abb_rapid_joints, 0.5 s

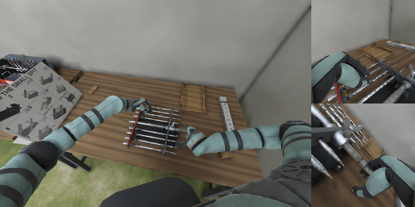R joints 29 62 -75 124 29 -98 141, 343 -274 52, 8 -4 -100, 90 -43 9, 32, tips 13 18 104, 18 64 105, 4 60 105. L joints 54 18 -57 66 99 -41 16, 496 -102 145, -32 -54 -78, -78 62 -11, 3, tips 13 -31 105, 18 -47 105, 3 -47 105. Torso joints 353. Base. Camera 88 -22 681, 64 -17 -75, -25 -97 1
T_ROB_R: MoveAbsJ [28.9,62.2,-75.4,124.3,29.4,-98.4,140.5], vmax, fine, tool0;
T_ROB_R: g_MoveTo 31.5;
T_ROB_R: Set_thumb [13.1,18.0,104.2];
T_ROB_R: Set_index [17.7,64.3,105.3];
T_ROB_R: Set_middle [3.6,59.9,105.0];
T_ROB_L: MoveAbsJ [54.1,18.0,-57.2,66.2,98.8,-41.5,15.5], vmax, fine, tool0;
T_ROB_L: g_MoveTo 3.1;
T_ROB_L: Set_thumb [12.8,-31.5,104.6];
T_ROB_L: Set_index [18.1,-47.0,105.2];
T_ROB_L: Set_middle [3.4,-47.4,105.0];
Set_torso [352.7];
Set_base [0.0,0.0,0.0];

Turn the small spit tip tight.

T_ROB_R: MoveAbsJ [28.6,60.5,-76.3,119.0,26.1,-93.5,139.0], vmax, fine, tool0;
T_ROB_R: g_MoveTo 27.2;
T_ROB_R: Set_thumb [13.0,18.1,104.2];
T_ROB_R: Set_index [17.8,54.3,104.1];
T_ROB_R: Set_middle [3.6,60.9,105.0];
T_ROB_L: MoveAbsJ [54.1,18.1,-57.2,66.4,98.7,-41.4,15.7], vmax, fine, tool0;
T_ROB_L: g_MoveTo 3.3;
T_ROB_L: Set_thumb [13.0,-31.5,103.9];
T_ROB_L: Set_index [17.5,-48.0,105.3];
T_ROB_L: Set_middle [3.4,-47.4,105.9];
Set_base [-0.1,0.0,0.0];
